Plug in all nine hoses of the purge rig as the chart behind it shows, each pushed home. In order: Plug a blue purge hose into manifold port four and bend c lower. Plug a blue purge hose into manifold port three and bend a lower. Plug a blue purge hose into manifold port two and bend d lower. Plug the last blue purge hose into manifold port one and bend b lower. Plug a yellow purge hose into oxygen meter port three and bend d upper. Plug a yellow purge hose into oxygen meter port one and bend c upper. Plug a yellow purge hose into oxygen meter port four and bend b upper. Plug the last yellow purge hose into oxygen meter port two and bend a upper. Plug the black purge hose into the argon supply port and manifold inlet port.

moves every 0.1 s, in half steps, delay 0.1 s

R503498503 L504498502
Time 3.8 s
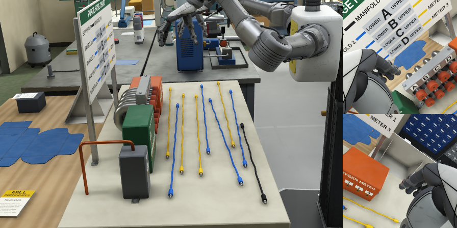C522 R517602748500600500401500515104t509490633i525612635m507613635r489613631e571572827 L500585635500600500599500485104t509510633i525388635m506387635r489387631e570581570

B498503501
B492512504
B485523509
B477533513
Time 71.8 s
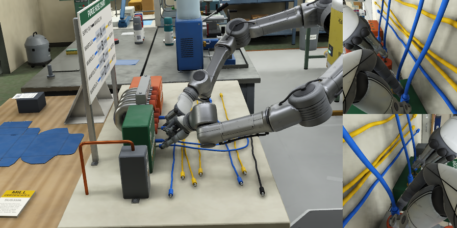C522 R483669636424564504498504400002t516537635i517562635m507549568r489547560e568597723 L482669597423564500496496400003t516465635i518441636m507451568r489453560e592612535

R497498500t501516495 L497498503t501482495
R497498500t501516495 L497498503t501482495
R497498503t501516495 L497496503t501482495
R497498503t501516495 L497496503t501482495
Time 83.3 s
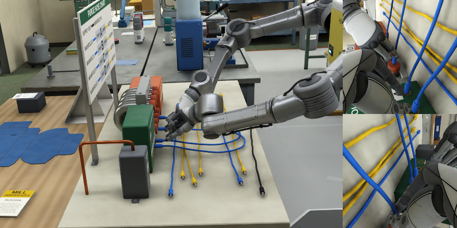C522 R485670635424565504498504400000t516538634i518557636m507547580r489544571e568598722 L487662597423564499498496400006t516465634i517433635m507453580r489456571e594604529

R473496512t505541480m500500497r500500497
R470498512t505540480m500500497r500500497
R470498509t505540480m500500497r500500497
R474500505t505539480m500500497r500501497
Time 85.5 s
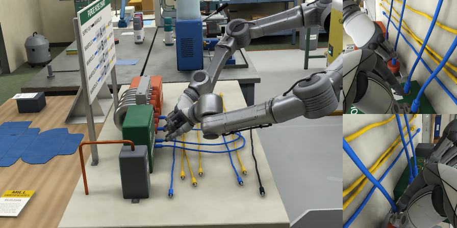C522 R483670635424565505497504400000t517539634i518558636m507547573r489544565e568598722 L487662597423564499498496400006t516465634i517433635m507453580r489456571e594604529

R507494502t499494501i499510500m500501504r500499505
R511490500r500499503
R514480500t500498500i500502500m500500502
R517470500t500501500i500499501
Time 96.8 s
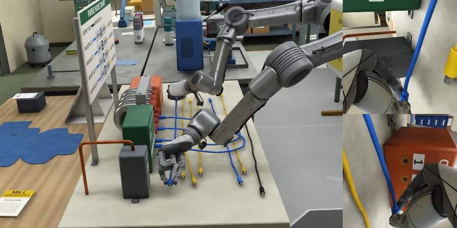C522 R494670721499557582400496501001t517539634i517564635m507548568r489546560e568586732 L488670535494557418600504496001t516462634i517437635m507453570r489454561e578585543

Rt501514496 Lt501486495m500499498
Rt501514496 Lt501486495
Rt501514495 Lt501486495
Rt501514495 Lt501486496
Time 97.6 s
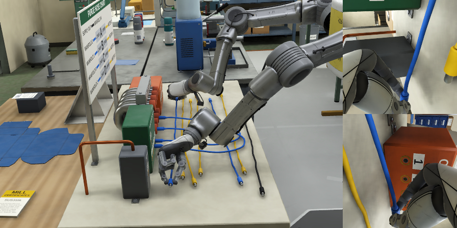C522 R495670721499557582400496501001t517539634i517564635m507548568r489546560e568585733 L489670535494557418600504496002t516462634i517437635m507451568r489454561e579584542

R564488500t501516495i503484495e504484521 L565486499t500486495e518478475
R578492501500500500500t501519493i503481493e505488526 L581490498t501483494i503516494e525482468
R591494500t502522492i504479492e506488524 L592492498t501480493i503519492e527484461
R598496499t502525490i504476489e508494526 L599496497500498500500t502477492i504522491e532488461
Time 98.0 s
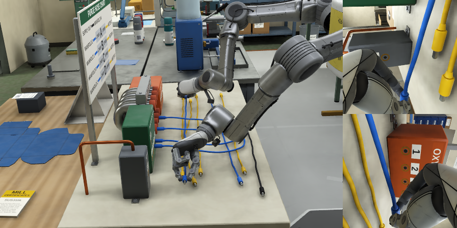C522 R510668720498557582400495500001t517539634i517563635m507548568r489546560e569580740 L504668534493557418600505495001t516462634i517437635m507451568r489454561e586577532

R599496500t503528489i505473488e506502521 L602498497t502474490i505525489
R600500501t503530487i503470485e507504519 L603500499t502472488i505527487e544510453
R600500501t503530487e505508514 L602500497t503471487i506529486
R599500500t503530487i504471486e504512510 L601500496t503471487
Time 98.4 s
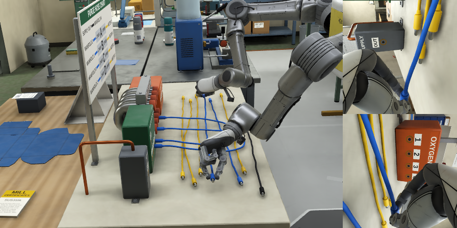C522 R529667720497558582400495500000t517539634i519563635m507548568r489546560e571579744 L523667534493558419600505496001t517461634i517438635m507452567r489454561e593577524

R599502500t503530487 L602500497t502471488
R602502500t503530487 L602500497t503471488
R602500500t503530487e496510490 L603498496t503471488e548520466
R593498500501500499500t503530487e484484457 L598498496t503471488e548520466
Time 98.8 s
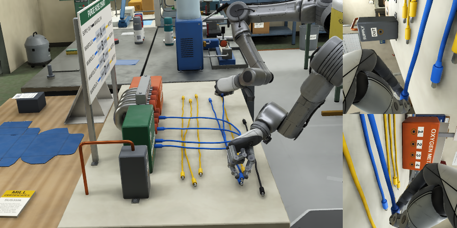C522 R553667720497558582400495500000t517539634i517563635m507548568r489546560e571583746 L548667534493558419600505496000t517461634i517438635m507452567r489454561e606578514

R581496498t503530487e478468439 L584498495t503471488e536510477
R565494499t503530487e480470441 L567496498t503471487e523504487
R549492503t503530487e486474453 L550492500t503471487
R525488504t503530487e491472470 L525486501t503471487
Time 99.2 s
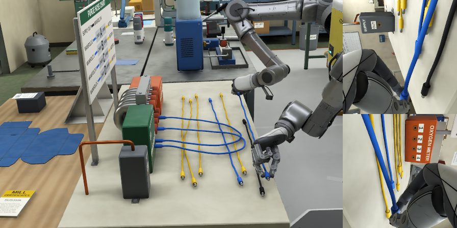C522 R569666719497558582400495499000t517539634i517563635m507548568r489546560e568577735 L564667533494558419600505496000t517461634i517438635m507452567r489454561e613579510

R494482503500500500500t503527489i505474488e498468486 L494478503499500499500t502474490i505526488
R465480500500496500500t502524490i504477490e501462501 L466478505499504499500t501477491i504524489r500499499
R441484501500492497500t502516494i503484494m500501499e505460506 L442484505500508500500t500486495i503516494
R424490501500486497500t501515495i502485495e505458509 L423488509500514500500t500488496i501514495
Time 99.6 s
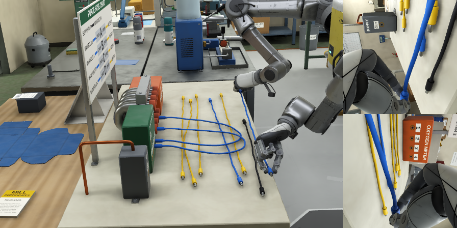C522 R565663719495557582400496497000t517539634i517563635m507548568r489546560e568569734 L561663533493557418600504494001t517461634i520437635m507452567r489453560e612576511

R411492499499478499500t502519493i503482493e507458510 L412490512501522499500t500485495i499517493
R415494495497472500500t502522492i504479491m500500501e509474521 L415492515501530499500t501480493i502520492
R429494492497466500500t503525490i505476489e514494547 L429492515501534499500t502477491i504522490
R441494493496462498500t503528489i505473488e521508566 L442492517501536499500t502474490i505525489
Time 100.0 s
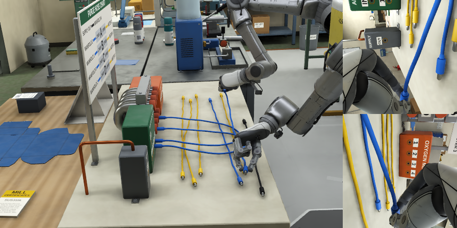C522 R548662718485557580401497484001t517539634i517563635m507549567r489546560e569563736 L543662535482558420598503480001t516462634i517438635m507452567r489453560e610574512

R446496493496462498500t503531487i505471486e522512564 L447494520501538499500t503471488i505527487
R448496491499462499500t503530487i506471486e524516563 L448494521501538499500t503470487i505528486
R448496489499462499500t503530487e526518566 L448494521503538497500t503470487
R448498486497462497500t503530487e529520566 L450496523503538497500t503470487
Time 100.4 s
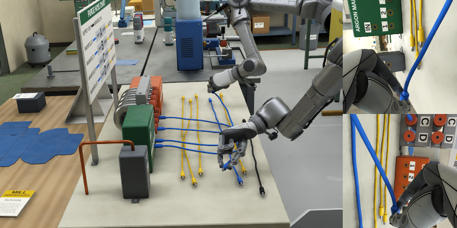C522 R534661715465559573409499458000t517539634i518563635m507549568r489546560e573565749 L530661539462558428589501454001t517462634i517438635m507452567r489453560e610571512

R448496483497462497500t503530487e529526557 L451494527501538499500t503471487
R450494479497462500500t503530487e528526553 L452494534501538499500t503471487
R451494477497462500500t503530487e526526545 L452492540500538497500t503471487
R451494472499462499500t503530487e523530539 L452492542500538497500t503471488i506529486
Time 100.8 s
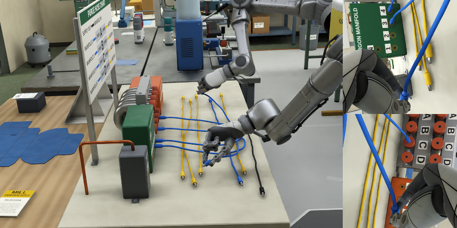C522 R520660710446560559427500432000t517539634i517563635m507549568r489546560e580571763 L516660547443560444570500429001t517461634i517438635m507452567r489453560e609570513

R451494469499462499500t503530487e515520524 L453492544500538497500t503471488
R451494466497462497500t503530487e505504509 L455492548500538497500t503471488
R453494462497462497500t503530487e499500499 L456492552502538496500t503471488
R456494459500464497500t503530487 L459496555502536496500t503471487
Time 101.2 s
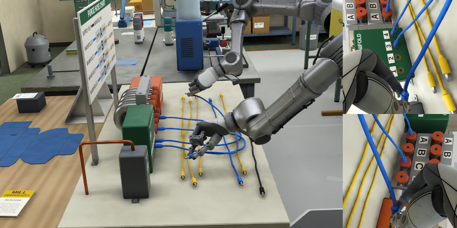C522 R510659703434561544445502416000t517539634i517563635m507549568r489546560e582572766 L506659556432560459551498414001t517462634i517438635m507452567r489453560e606572514

R459496456500464497500t503530487 L460498554500534497500t503471487
R459498456499466499500t503530487 L463498554499532499500t503471487
R459502454499466499500t503530487 L463500557499532499500t503471488
R459504451500464497500t503530487 L463504563499534499500t503471488
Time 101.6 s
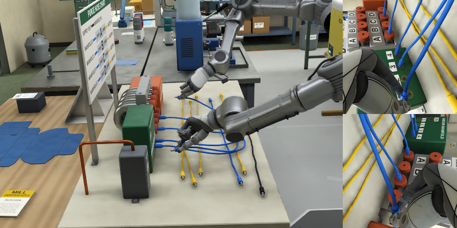C522 R498659691425562524472503404000t517539634i517563635m507549568r489546560e580576763 L494659570425562479524496403001t517461634i517438635m507452567r489453560e606596517

R463508455500468497500t503530487 L466504560500532500500t503471488
R470508462499474499500t503530487 L472502554500526500500t503471488
R478504471499480499500t503530487 L479502542500518500500t503471488
R488500481500486500500t503530487 L488500528499512501500t503471488
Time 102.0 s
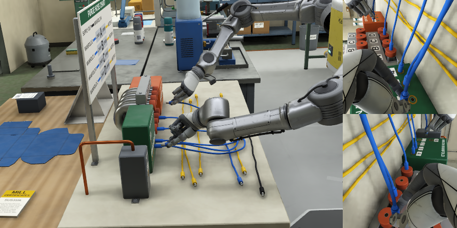C522 R490661681423563508494504400000t517539634i517563635m507549568r489546560e578586760 L487661583423563496502496400001t517462634i517438635m507452567r489453560e600609525

R497498491t503530487 Lt502471488i505528486
Rt502525490i505475489 L503496506500502500500t501479492i504520491
R503498500t500517494i503483493m500500499 Lt500487496i502513495
Rt500513496i502486495 Lt500487496
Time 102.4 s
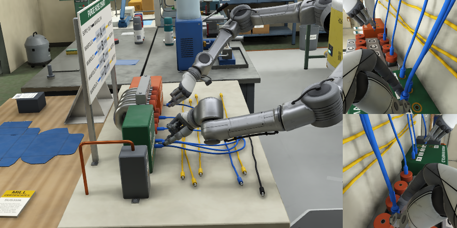C522 R488661679423563505498505400001t517539634i517563635m507549568r489546560e578588760 L486661585422563499498495400001t517462634i519438635m507452567r489453560e599610527

Rt500514496 Lt500487496
Rt500514495 Lt501486495
R501496499t500515495 L500498500t500486495
Rt500515495m500500501 Lt500486495
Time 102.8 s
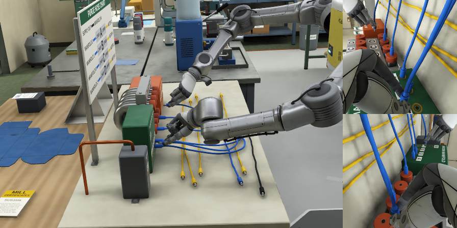C522 R488661679423563505498504400002t516538635i517563635m507549567r489546560e579588760 L485661585422563499497495400002t516463634i517438635m507452567r489453560e599610527

Rt500515495 Lt500486496
Rt500514495 Lt500486496
Rt500514495 Lt500486496
Rt500514495 Lt500486495
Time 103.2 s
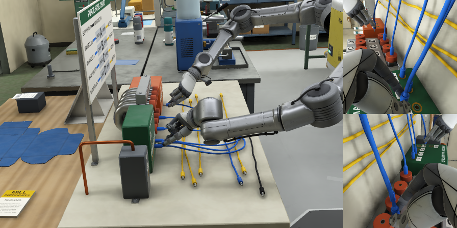C522 R488661679423563505498504400001t517538635i517563635m507549568r489546560e578588759 L485661585422563499498496400002t516463634i517438635m507452567r489453560e598610527

R503506503t500515495 L501506499t500486495
R500518506500498500500t500515495 L500516497500502497500t500486495
R497526506t500514495 L497524497t500486496
R496532507500498500500t500514495 L496528498500502497500t500486496
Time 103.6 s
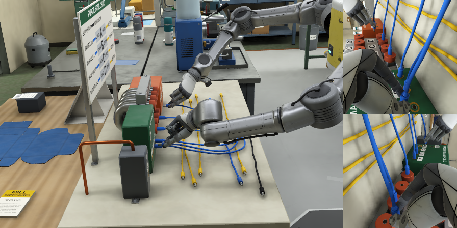C522 R488663679423563504498504400001t517538634i517563635m507549568r489546560e579591760 L485663585423564500497496400002t516463634i517438635m507452567r489453560e598611528

R494526505t500514495 L493524501t500486496
R493516501499498501500t500514496 L491514503499500499500t500486496
R496506498t500514496 L496506504t500486495
Rt500514496 Lt500486495
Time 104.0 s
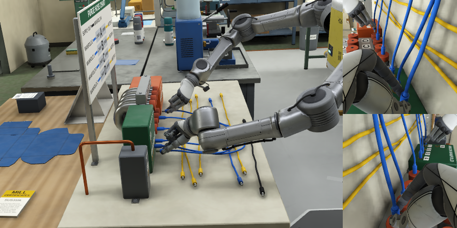C522 R486669680423563503500504400002t516538634i517563635m507549568r489546560e580600759 L483669585424565500496495400002t516463634i517438635m507452567r489453560e596615532

Rt500515495 Lt500486495
Rt500515495 Lt500486496
Rt500515495 Lt500486496
R500498500t500514495 L499498501t500486496
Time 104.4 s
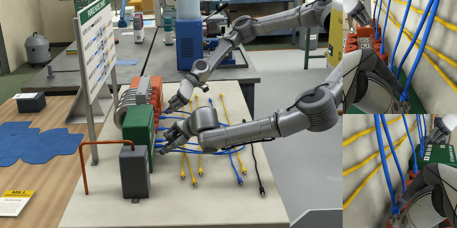C522 R486669680422563502500504400001t517538634i517563635m507549568r489546560e580600759 L483669585424565500496495400002t516463634i517438635m507452567r489453560e596615532

R496500498t500514495 L496500504t500486496
R494500497t500514495 L496500504t500486495
R496498498t500514496 L497498506t500486495
R497498497t500514496 L498498504t500486495
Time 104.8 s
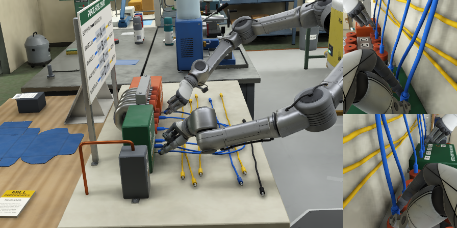C522 R484669679422563502500504400002t517538634i517563635m507549568r489546560e580601757 L481669585424565500496495400002t516463634i517438635m507452567r489453560e595616533

R499498499t500514496 L497498503t500486496
R497498500t500515495 L497498503t500486496
R496498501t500515495 L497498503t500486496
R499498501t500514495 L499498501t500486496
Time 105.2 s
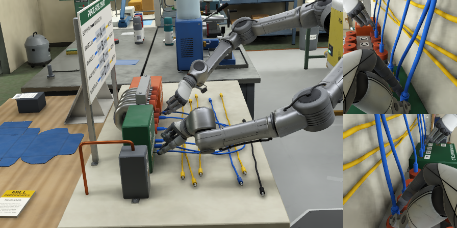C522 R483669679422563503500504400002t516538635i517563635m507549568r489546560e580602757 L480670585424565500496495400002t516463634i517438635m507452567r489453560e595616534

R499498501t500515495i503485495 L497496500t500486496
R496498501t500517495i503483494 Lt500486496
Rt500516495 L499498501t501483495i503515495
Rt500520493i503481492 Lt501480493i503518493
